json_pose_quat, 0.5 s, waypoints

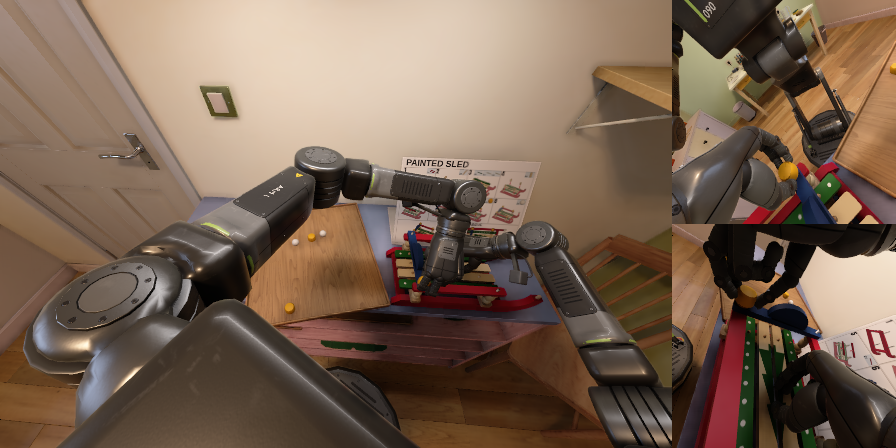R 527 -48 79, 0 1 -100, -1 100 1, 16, tips 16 31 124, 24 62 126, 7 62 125, -10 40 66, -22 39 59. L 397 11 145, 0 -1 -100, 95 30 0, 19, tips 15 -30 124, 25 -64 125, 5 -64 125, -10 -42 56, -22 -42 51. Base. Head 34 49. Camera 56 45 658, 54 37 -75, 57 -82 0
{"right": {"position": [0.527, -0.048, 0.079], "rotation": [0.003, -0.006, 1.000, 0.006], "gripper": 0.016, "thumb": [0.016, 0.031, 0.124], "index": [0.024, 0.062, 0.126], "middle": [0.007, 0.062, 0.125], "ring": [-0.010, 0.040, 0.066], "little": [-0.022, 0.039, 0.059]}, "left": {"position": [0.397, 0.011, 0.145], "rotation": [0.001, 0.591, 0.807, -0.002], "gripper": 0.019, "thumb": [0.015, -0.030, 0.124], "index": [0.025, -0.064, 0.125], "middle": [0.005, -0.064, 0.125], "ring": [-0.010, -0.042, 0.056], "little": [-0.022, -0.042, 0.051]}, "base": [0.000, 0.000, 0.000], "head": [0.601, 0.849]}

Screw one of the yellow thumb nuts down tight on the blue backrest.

{"right": {"position": [0.525, -0.053, 0.061], "rotation": [-0.002, -0.006, 1.000, 0.003], "gripper": 0.029, "thumb": [0.013, 0.018, 0.127], "index": [0.023, 0.063, 0.126], "ring": [-0.010, 0.041, 0.066], "little": [-0.021, 0.039, 0.059]}, "left": {"rotation": [0.000, 0.675, 0.738, -0.001], "gripper": 0.005, "thumb": [0.018, -0.059, 0.112], "index": [0.022, -0.049, 0.119], "middle": [0.005, -0.050, 0.119], "ring": [-0.011, -0.041, 0.057]}, "head": [0.599, 0.849]}
